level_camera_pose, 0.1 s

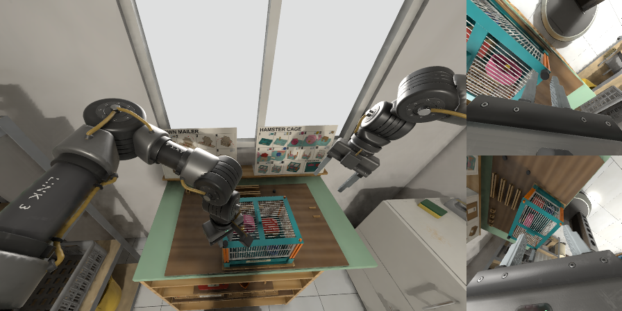R 301 371 342, -31 95 -2, 71 22 -67, 70. L -28 539 232, 0 100 0, -84 0 -55, 25. Base. Camera 1619, 0 63 78, 100 0 0
R575593335469595498571522433070 L493635308500600500416500445025 B500500500

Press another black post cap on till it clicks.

L493634308500600500416500445025
